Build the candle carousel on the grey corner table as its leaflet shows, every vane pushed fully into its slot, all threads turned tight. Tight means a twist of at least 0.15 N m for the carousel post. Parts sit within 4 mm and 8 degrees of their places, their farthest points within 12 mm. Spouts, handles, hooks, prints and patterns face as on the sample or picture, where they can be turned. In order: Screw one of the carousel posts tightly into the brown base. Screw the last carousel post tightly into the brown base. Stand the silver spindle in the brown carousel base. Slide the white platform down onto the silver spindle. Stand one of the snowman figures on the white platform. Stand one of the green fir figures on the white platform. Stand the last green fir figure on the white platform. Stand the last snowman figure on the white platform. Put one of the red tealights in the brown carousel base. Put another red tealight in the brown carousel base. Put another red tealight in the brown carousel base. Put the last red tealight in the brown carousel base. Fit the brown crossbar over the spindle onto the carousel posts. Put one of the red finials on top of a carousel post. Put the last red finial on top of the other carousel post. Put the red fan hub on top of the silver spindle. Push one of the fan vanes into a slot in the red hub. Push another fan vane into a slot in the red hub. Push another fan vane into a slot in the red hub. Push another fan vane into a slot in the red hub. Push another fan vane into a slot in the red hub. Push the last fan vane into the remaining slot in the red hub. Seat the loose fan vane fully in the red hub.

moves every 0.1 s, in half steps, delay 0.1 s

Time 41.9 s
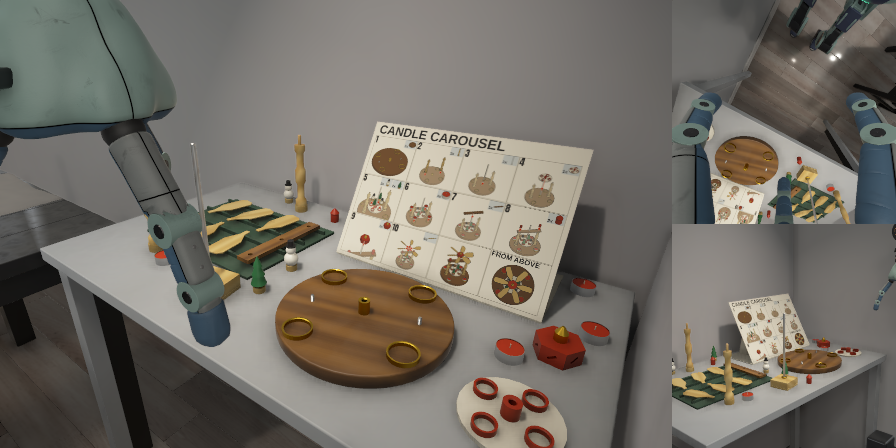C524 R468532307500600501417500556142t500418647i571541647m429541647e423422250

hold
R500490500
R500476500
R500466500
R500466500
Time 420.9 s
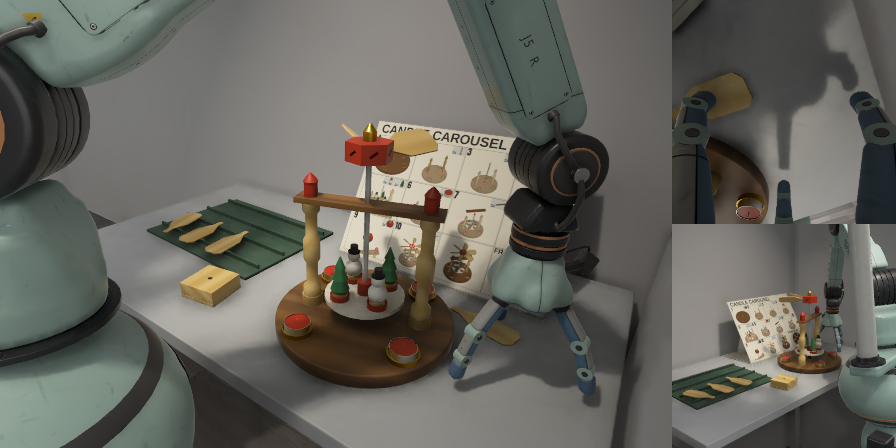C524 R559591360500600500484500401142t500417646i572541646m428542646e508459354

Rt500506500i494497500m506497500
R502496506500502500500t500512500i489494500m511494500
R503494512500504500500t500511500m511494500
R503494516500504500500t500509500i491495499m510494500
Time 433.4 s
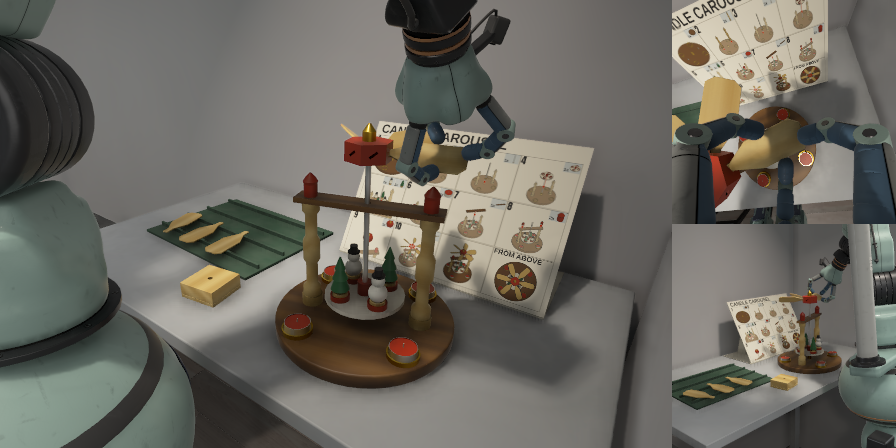C524 R535532377528582549522544413042t500469633i521512629m474517633e453422344

Rt500496505i504502501m496502503
Rt500491509i508505508m493503507
Rt500497503i509505509m494502506
Rt500499501
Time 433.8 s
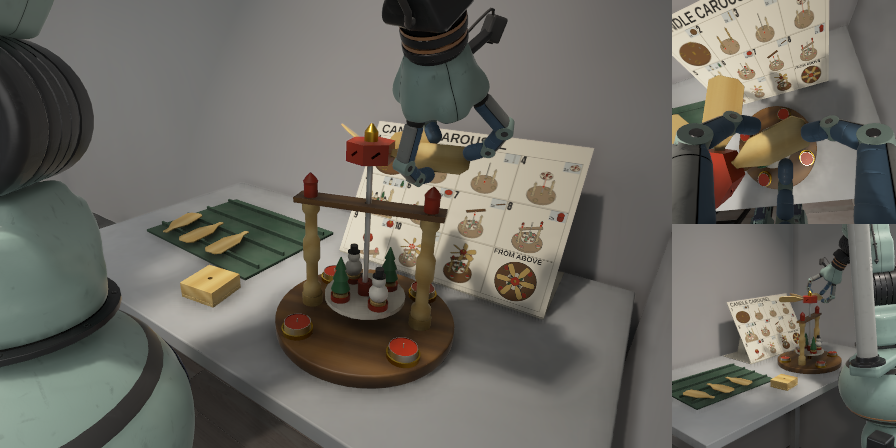C524 R534532377528583549522544413056t500462640i528516636m468520639e452422344

Rt500501499i504503504m499499501
Rt500499500
Rt500500499i502501501
R502500498
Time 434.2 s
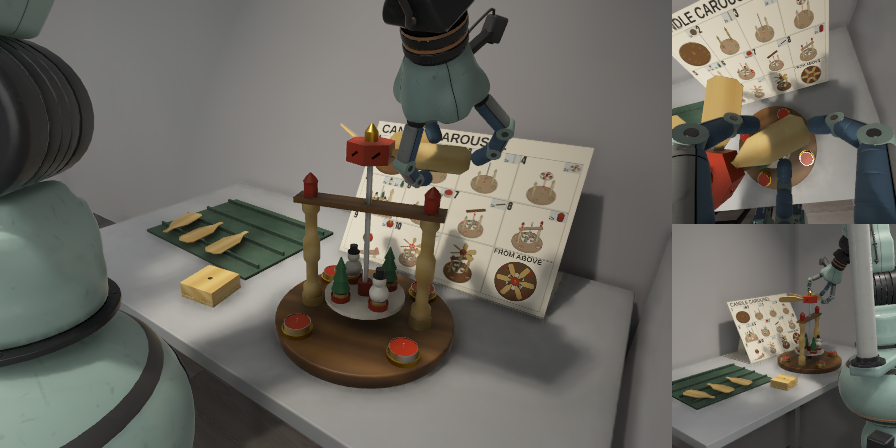C524 R534532377528583549522544413059t500463639i532519639m467520640e453422344

R508498495t500499501
R511490489t500499501
R503476484496500502500
R493466485485498509500
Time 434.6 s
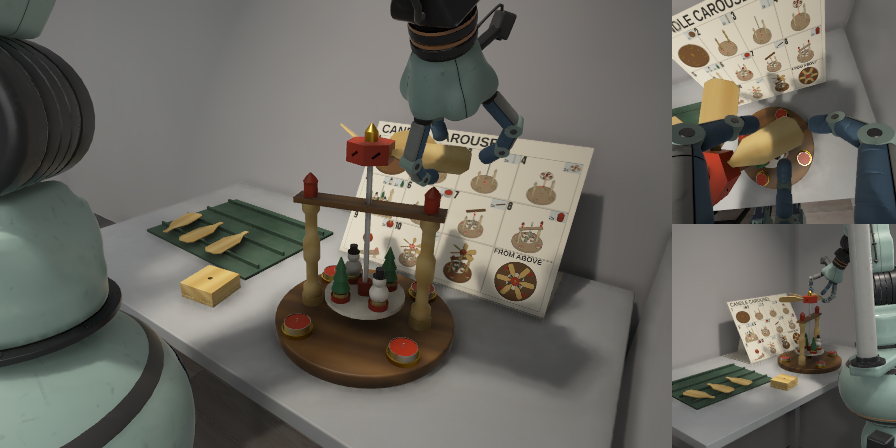C524 R535529374527583548522543413060t500462639i533519639m467519640e452422344

R494466496466498519500
R500470504452500528500
R506474506446502530500
R508476503450502526500
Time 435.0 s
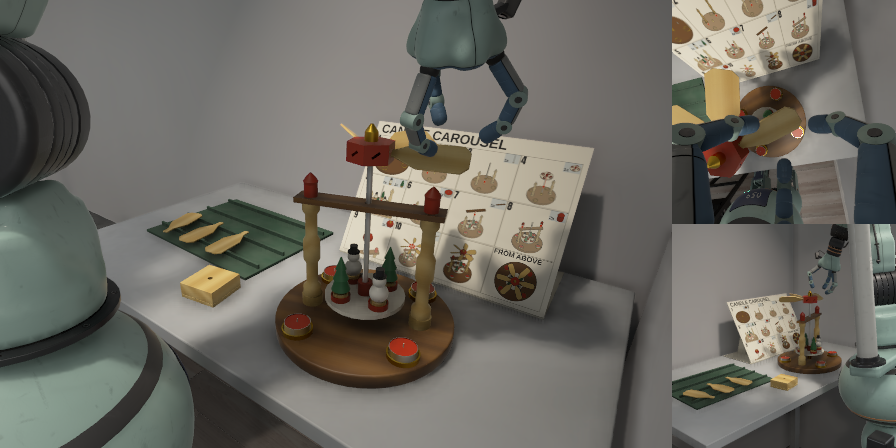C524 R534523374510598519516518403060t500462639i533519639m467519640e453422346

R506482500462502519500
R502488500477500512500
R500494500490500505500
hold
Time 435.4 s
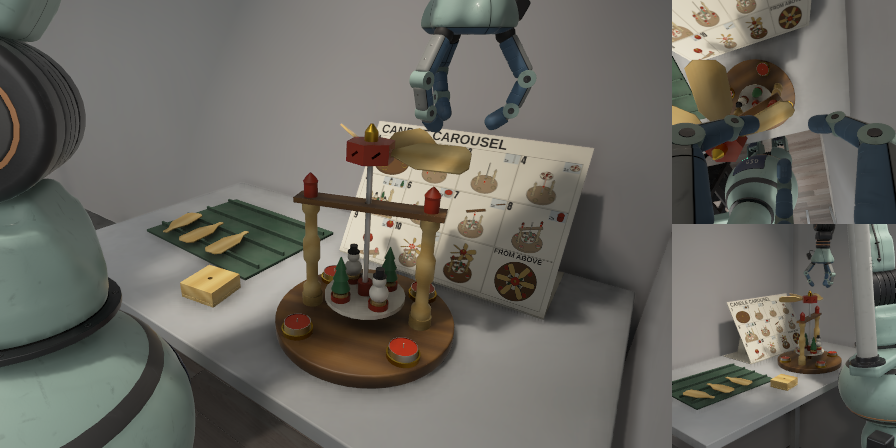C524 R535520373501600500515500401060t500462639i533519639m467519640e458424349

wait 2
Rt500496502i504502502m497502502
Rt500483508i515509507m486508507
Rt500471509i527516509m473515509
Rt500463505i533519505m467518505
